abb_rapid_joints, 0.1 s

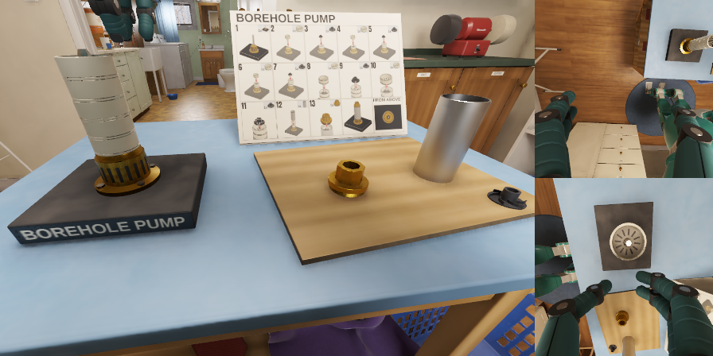R joints 130 25 -84 73 108 -88 75, 488 96 223, 1 0 -100, 100 0 1, 32, tips 0 -25 146, 12 24 147, -12 24 147. L joints 34 138 0 68 -47 116 -96, 342 509 492, 0 -1 -100, 0 -100 1, 126, tips 0 75 145, 12 -74 147, -12 -74 147. Torso joints 414. Base. Head -8 31. Camera 189 -12 207, 85 -11 -52, -13 -99 0
T_ROB_R: MoveAbsJ [129.5,24.8,-83.7,73.1,108.2,-87.8,75.2], vmax, fine, tool0;
T_ROB_R: g_MoveTo 32.5;
T_ROB_R: Set_thumb [0.0,-25.2,145.7];
T_ROB_R: Set_index [11.5,24.5,146.5];
T_ROB_R: Set_middle [-11.5,24.2,146.8];
T_ROB_L: MoveAbsJ [33.7,138.3,0.5,68.3,-47.5,115.6,-96.1], vmax, fine, tool0;
T_ROB_L: g_MoveTo 126.1;
T_ROB_L: Set_thumb [0.0,75.1,145.4];
T_ROB_L: Set_index [11.5,-74.1,146.5];
T_ROB_L: Set_middle [-11.5,-74.1,146.5];
Set_torso [414.2];
Set_base [0.0,0.0,0.0];
Set_head [-7.6,31.1];

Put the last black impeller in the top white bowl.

T_ROB_R: MoveAbsJ [128.3,36.5,-83.9,86.9,108.8,-86.8,78.0], vmax, fine, tool0;
T_ROB_R: g_MoveTo 28.6;
T_ROB_R: Set_thumb [0.0,-22.2,144.7];
T_ROB_R: Set_index [11.5,22.5,145.5];
T_ROB_R: Set_middle [-11.5,21.2,145.8];
T_ROB_L: MoveAbsJ [33.6,138.2,0.4,68.4,-47.5,115.5,-96.0], vmax, fine, tool0;
Set_base [-0.1,0.1,0.0];
